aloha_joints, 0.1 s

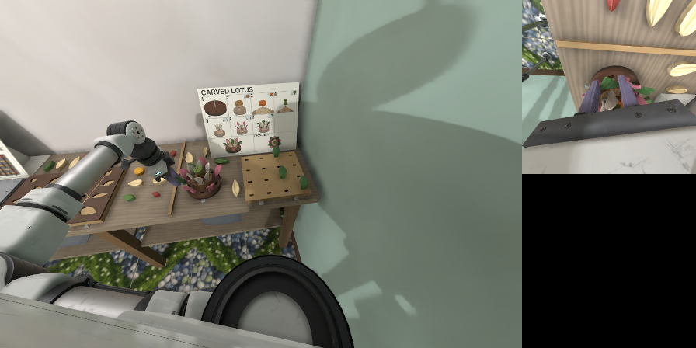R joints -100 97 93 95 73 81 61, 596 390 887, 13 -17 -98, 81 58 0, 33. Torso joints 601. Base. Camera 247 12 1390, 64 10 -76, 16 -99 0
[-1.742, 1.687, 1.618, 1.652, 1.274, 1.407, 1.064, 0.30, 0.601, 0.000, 0.000, 0.000]

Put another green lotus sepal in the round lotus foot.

[-1.739, 1.673, 1.632, 1.661, 1.290, 1.387, 1.054, 0.29, 0.601, 0.000, 0.000, 0.000]
